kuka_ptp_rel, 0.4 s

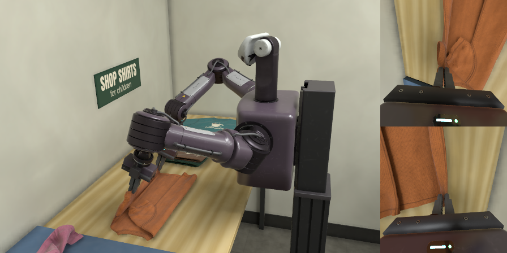R joints 115 35 -124 111 -59 -9 73, 524 -145 830, 37 0 -93, 93 1 37, 5. L joints 121 41 -117 120 -68 -4 76, 492 152 891, 37 -1 -93, -93 0 -37, 3. Torso joints 612. Base. Camera -88 1159 1539, 31 -89 -35, -95 -32 -4

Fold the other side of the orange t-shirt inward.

R: PTP_REL {A1 0.48, A2 0.76, A3 -2.10, A4 5.26, A5 2.25, A6 -8.17, A7 3.04}
R: GRIP(6.2)
L: PTP_REL {A1 0.10, A2 1.80, A3 -2.31, A4 9.66, A5 1.08, A6 -9.67, A7 6.69}
L: GRIP(0.0)
